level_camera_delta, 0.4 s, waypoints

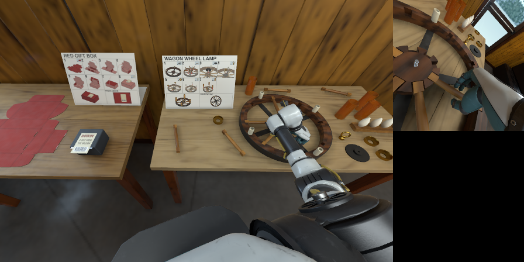R 480 666 466, -3 100 0, 100 3 -2, 27, tips 15 26 124, 23 67 125, 6 68 125, -10 40 62, -22 40 56. Base. Camera 1503, 0 78 62, 100 0 0

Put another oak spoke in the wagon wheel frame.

R511473507500492499501t500500500i500500500m500500500r500500504l500500502 B500500500
